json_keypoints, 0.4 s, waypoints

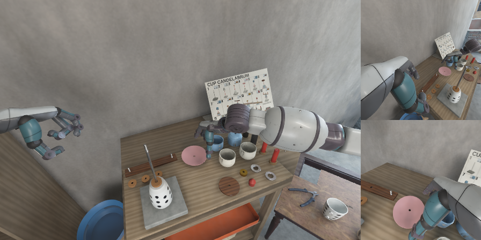R 795 -213 93, 9 30 -95, 96 -29 1, 85, tips 21 -14 152, 22 129 153, 9 54 93. L 855 234 347, -30 -30 -91, -69 72 -1, 29, tips 24 -24 133, 24 -92 135, 9 -54 93. Camera 374 142 652, 69 -41 -59, -57 -82 -10
{"right": {"points": [784.0, -248.0, 206.9, 745.2, -197.3, 92.5, 845.6, -227.8, 93.1], "thumb": [21.0, -13.7, 151.8], "index": [21.7, 129.0, 153.0], "middle": [8.7, 54.4, 93.1]}, "left": {"points": [890.5, 269.6, 455.5, 837.9, 251.8, 346.4, 871.5, 216.6, 346.8], "thumb": [24.3, -24.1, 133.5], "index": [24.5, -92.4, 134.8], "middle": [8.5, -54.0, 92.7]}}

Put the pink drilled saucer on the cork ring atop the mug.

{"right": {"points": [803.4, -220.8, 151.0, 764.5, -170.2, 36.6, 865.0, -200.6, 37.2], "thumb": [21.1, -14.0, 152.4], "index": [21.7, 129.5, 153.0], "middle": [8.8, 54.4, 93.2]}, "left": {"points": [890.7, 269.3, 455.1, 837.8, 251.8, 346.0, 871.5, 216.1, 346.4], "thumb": [24.3, -24.2, 133.5], "index": [24.4, -92.4, 134.7], "middle": [8.5, -54.0, 92.8]}}
